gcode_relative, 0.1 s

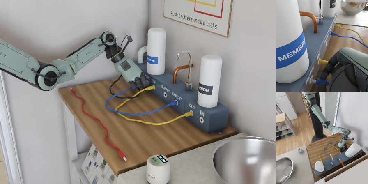R 681 439 891, 41 35 -84, 40 -90 -18, 1, tips 21 40 129, 25 67 131, 8 54 75, -14 52 68. Base. Camera 568 -889 1465, 6 91 -41, 100 -7 0

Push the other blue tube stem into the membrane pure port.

G91 G1 X-2.8 Y-1.3 Z-0.3 A0.0 B0.0 C0.0 S0.0
M100 (index) -0.4 0.9 1.0
